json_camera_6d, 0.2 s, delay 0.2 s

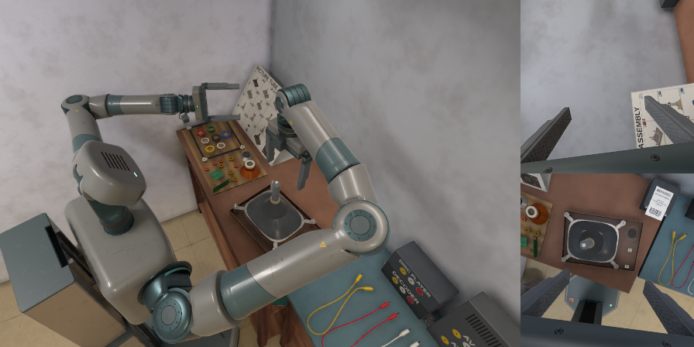R 75 -6 962, -2 65 76, 63 60 -50, 128. L -91 -278 1248, 100 -4 6, -2 71 71, 128. Base. Camera 1144, 2 -65 -76
{"right": {"position": [0.075, -0.006, 0.962], "rotation": [0.779, -0.467, 0.418, 0.627, 0.599, -0.499], "gripper": 0.128}, "left": {"position": [-0.091, -0.278, 1.248], "rotation": [0.073, 0.705, -0.706, -0.018, 0.709, 0.705], "gripper": 0.128}, "base": [0.000, 0.000, 0.000]}

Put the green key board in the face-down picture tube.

{"right": {"position": [0.075, -0.006, 0.962], "rotation": [0.779, -0.467, 0.418, 0.627, 0.599, -0.499], "gripper": 0.128}, "left": {"position": [-0.043, -0.200, 1.294], "rotation": [0.266, 0.017, -0.964, -0.120, 0.993, -0.016], "gripper": 0.128}, "base": [0.000, 0.000, 0.000]}
